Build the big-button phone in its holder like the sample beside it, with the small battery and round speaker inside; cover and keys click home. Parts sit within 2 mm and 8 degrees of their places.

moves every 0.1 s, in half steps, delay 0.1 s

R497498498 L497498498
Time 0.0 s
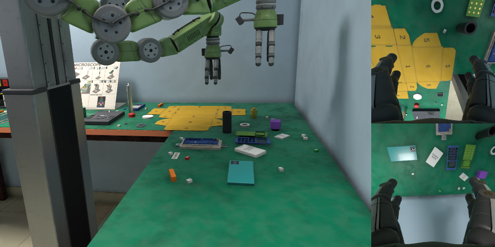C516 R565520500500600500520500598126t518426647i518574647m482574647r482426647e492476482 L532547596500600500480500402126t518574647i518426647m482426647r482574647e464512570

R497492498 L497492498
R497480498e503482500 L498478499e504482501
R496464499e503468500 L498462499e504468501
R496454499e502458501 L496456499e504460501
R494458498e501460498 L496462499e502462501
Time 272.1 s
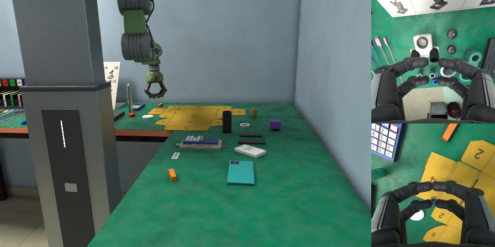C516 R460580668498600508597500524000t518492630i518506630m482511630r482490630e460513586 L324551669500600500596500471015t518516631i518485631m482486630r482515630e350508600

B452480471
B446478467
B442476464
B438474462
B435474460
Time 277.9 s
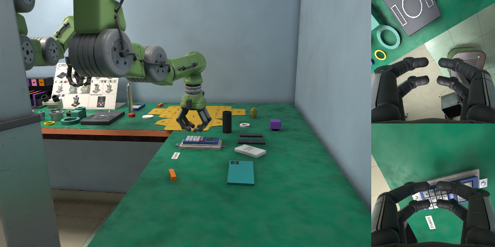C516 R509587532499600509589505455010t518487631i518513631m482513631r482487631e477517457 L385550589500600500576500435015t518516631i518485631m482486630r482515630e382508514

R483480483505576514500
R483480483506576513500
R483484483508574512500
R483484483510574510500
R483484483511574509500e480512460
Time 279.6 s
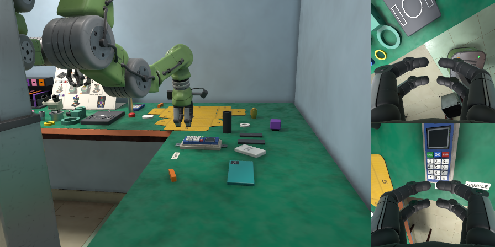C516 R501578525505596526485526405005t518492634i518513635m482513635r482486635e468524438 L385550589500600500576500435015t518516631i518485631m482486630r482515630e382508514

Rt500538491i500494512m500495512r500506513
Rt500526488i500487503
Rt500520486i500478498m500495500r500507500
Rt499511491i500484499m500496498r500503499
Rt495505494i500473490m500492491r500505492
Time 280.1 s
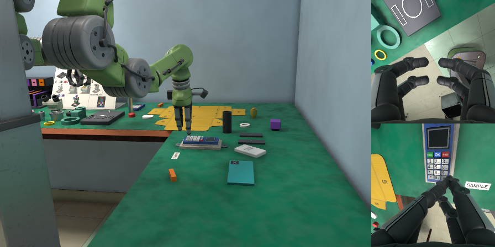C516 R501578525505597526485526405000t518524643i518532658m482510655r482489656e468524438 L385550589500600500576500435015t518516631i518485631m482486630r482515630e382508514

Rt488490500i500474474m500497477r500505476
Rt485479502i500478458m500504461r500500460
Rt488479503i500485460m500505465r500496460
Rt495487501i500496473m500505479r500497474
Rt497494500i500505492m500504491r500496490
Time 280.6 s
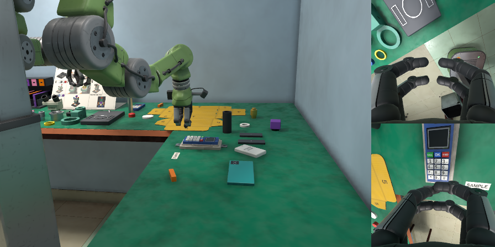C516 R501578525504597526485526405000t503504646i518508621m482507618r482493619e468524438 L385550589500600500576500435015t518516631i518485631m482486630r482515630e382508514

Rt498498500i500504498m500503495r500498497
Rt499501500i500502497
R502510492t500501500i500501496
R504530481i500500497
R505542475499502503500t500501500
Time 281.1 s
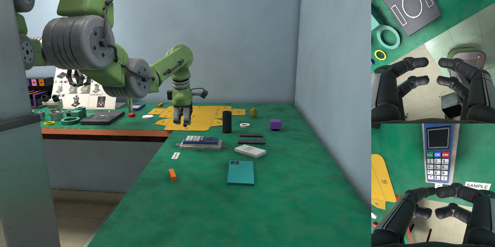C516 R501579525505597526485526405000t500499646i518512610m482511608r482489608e468524438 L385550589500600500576500435015t518516631i518485631m482486630r482515630e382508514

R507536478t500501500
R504528485500500500500t500501501i500499499
R502520492
R498524494
R497532492
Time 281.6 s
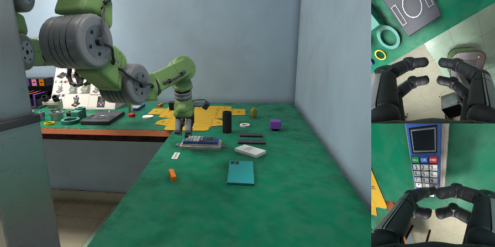C516 R502588521504597525484526405000t500500647i518512608m482511608r482489608e467527435 L385550589500600500576500435015t518516631i518485631m482486630r482515630e382508514

R496536491
R496538488t501498501
R498522490t501497502
R498498494
R503486508
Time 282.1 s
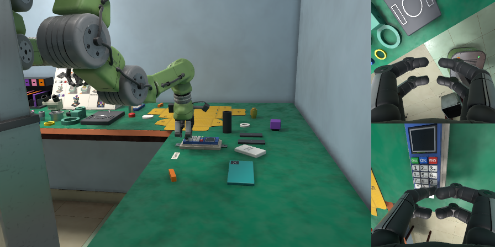C516 R502589521505596527484528405000t500500646i518511608m482511608r482489608e467528434 L385550588500600500576500435015t518516631i518485631m482486630r482515630e382508515

R505484525
R504492527t500501500
R499504513
R497518499t499501499
R498530494
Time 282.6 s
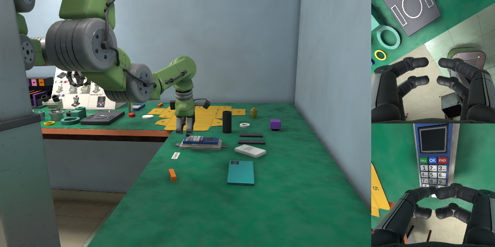C516 R502588525504597525484525405000t501500647i518511608m482511608r482489608e469527439 L385550589500600500576500435015t518516631i518485631m482486630r482515630e382508514

R498536490
R495538486
R498524490t500499501
R498498494
R502486506
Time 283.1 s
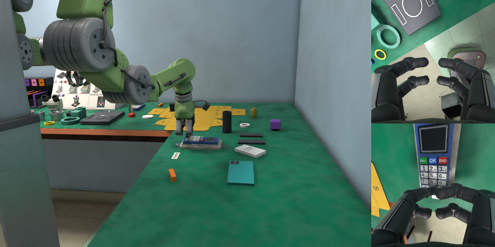C516 R502589525505596527484528405000t500499646i518511608m482511608r482489608e468528438 L385550588500600500576500435015t518516631i518485631m482486630r482515630e382508515

R505484525t501501500
R504492527
R501506512
R499518498
R499532491t499500500
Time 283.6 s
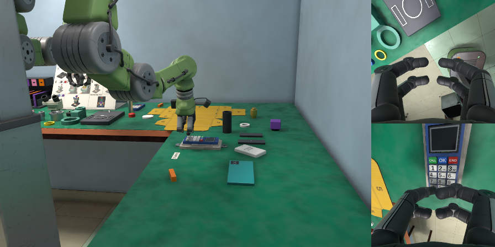C516 R503588530504597525484526405000t501500647i518511608m482511608r482489608e470527443 L385550589500600500576500435015t518516631i518485631m482486630r482515630e382508514

R498536490
R496536488
R496522491t500500501
R498496494
R505484497
